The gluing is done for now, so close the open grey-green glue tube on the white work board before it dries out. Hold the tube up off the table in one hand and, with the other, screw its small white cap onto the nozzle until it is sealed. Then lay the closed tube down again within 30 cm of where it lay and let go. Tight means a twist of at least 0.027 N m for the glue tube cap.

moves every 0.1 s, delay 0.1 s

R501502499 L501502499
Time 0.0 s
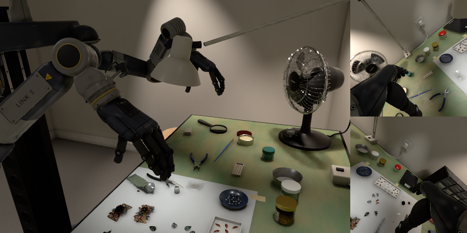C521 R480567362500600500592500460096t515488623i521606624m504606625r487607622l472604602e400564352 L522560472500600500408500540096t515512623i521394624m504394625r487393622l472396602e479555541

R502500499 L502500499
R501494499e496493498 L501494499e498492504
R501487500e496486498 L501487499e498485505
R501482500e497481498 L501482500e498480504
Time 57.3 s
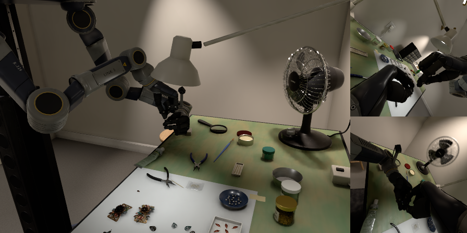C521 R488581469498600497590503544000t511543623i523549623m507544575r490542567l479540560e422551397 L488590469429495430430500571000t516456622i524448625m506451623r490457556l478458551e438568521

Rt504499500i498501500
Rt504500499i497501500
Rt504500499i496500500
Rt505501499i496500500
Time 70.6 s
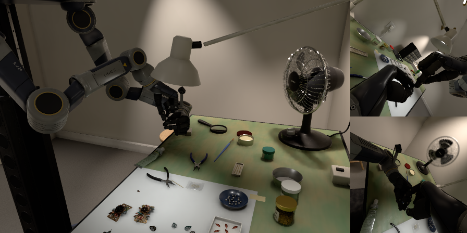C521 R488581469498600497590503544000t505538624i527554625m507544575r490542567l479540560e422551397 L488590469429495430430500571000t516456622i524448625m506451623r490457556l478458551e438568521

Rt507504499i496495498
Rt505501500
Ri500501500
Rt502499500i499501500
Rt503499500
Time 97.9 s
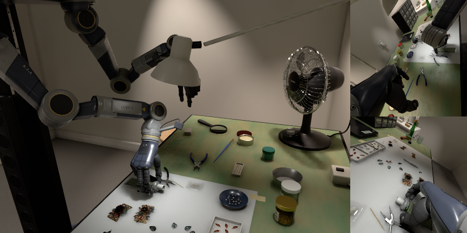C521 R477624424516599493455501411045t515517625i524577625m506576625r490541563l478540556e420555414 L507576495500600500464500593039t515491624i515416625m507457574r490460567l478461560e440564535

R502489499i500499500r500500502
R499480497500498500500r500500502
R493472493500494500500l501500502
R487470487500490501500t500492500i500508500m500508500
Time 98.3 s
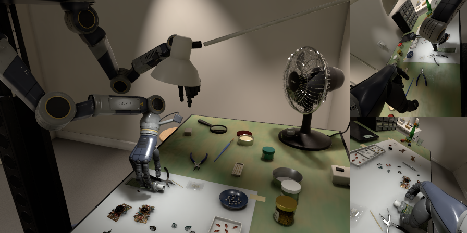C521 R476614423516598494459501409044t515517624i524576625m506576625r490540566l478540558e417557409 L507576495500600500464500593039t515491624i515416625m507457574r490460567l478461560e440564535

R482474484500487501500t500487500i500513500m500513500
R482480485500487500500i500512500l500499501e461522490
R486487488500490500500e461521504
R491493491499494500500e473514506
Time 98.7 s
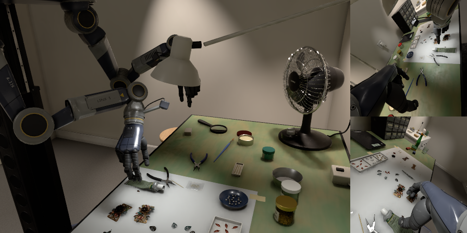C521 R468604417517599497476501403069t515505624i524589625m506588625r490540566l479539559e404565404 L507576494500600500464500593039t515491624i515416625m507457574r490460567l478461560e440564535

R497498496
R501501498
hold
hold
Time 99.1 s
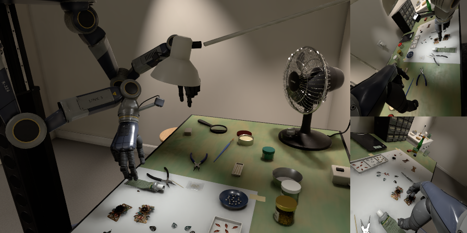C521 R467603416517599497478501402070t515504624i524589625m506589625r490540566l478539560e402566405 L507576495500600500464500593039t515491624i515416625m507457574r490460567l478461560e440564535

hold
hold
hold
hold
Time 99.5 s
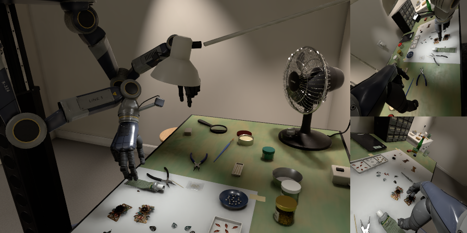C521 R467603416517598497478500402070t515504624i524589625m506589625r490540566l478539560e402566405 L507576495500600500464500593039t515491624i515416625m507457574r490460567l478461560e440564535

hold
hold
hold
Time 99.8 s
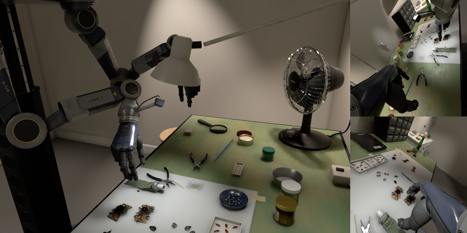C521 R467603416517598497478500402070t515504624i524589625m506589625r490540566l478539560e402566405 L507576495500600500464500593039t515491624i515416625m507457574r490460567l478461560e440564535

hold
hold
hold
hold
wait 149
done
